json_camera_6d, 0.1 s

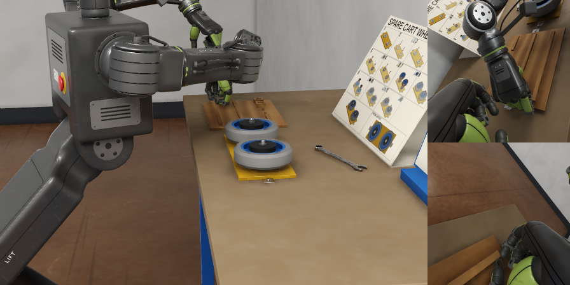R 14 -106 1996, 0 94 34, -59 -27 76, 4, tips 18 35 104, 18 64 107, 7 44 72, -9 40 64, -21 39 58. L -25 -248 2034, 1 95 30, -80 -17 58, 11, tips 17 -28 106, 17 -66 108, 6 -44 74, -9 -40 66, -21 -39 59. Base. Camera 508, -2 -95 -31
{"right": {"position": [0.014, -0.106, 1.996], "rotation": [-0.807, 0.198, -0.556, -0.590, -0.274, 0.760], "gripper": 0.004, "thumb": [0.018, 0.035, 0.104], "index": [0.018, 0.064, 0.107], "middle": [0.007, 0.044, 0.072], "ring": [-0.009, 0.040, 0.064], "little": [-0.021, 0.039, 0.058]}, "left": {"position": [-0.025, -0.248, 2.034], "rotation": [-0.603, 0.248, -0.758, -0.798, -0.175, 0.577], "gripper": 0.011, "thumb": [0.017, -0.028, 0.106], "index": [0.017, -0.066, 0.108], "middle": [0.006, -0.044, 0.074], "ring": [-0.009, -0.040, 0.066], "little": [-0.021, -0.039, 0.059]}, "base": [0.000, 0.000, 0.000]}

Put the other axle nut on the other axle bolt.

{"right": {"position": [0.014, -0.107, 1.995], "rotation": [-0.807, 0.198, -0.556, -0.590, -0.273, 0.760], "gripper": 0.000, "thumb": [0.018, 0.036, 0.104], "index": [0.019, 0.058, 0.105], "middle": [0.007, 0.044, 0.069], "ring": [-0.009, 0.040, 0.061], "little": [-0.020, 0.040, 0.056]}, "left": {"position": [-0.025, -0.248, 2.034], "rotation": [-0.603, 0.250, -0.758, -0.798, -0.175, 0.577], "gripper": 0.012, "thumb": [0.018, -0.028, 0.107], "index": [0.018, -0.066, 0.108], "middle": [0.006, -0.043, 0.074], "ring": [-0.009, -0.040, 0.065], "little": [-0.022, -0.039, 0.059]}, "base": [0.000, 0.000, -0.001]}
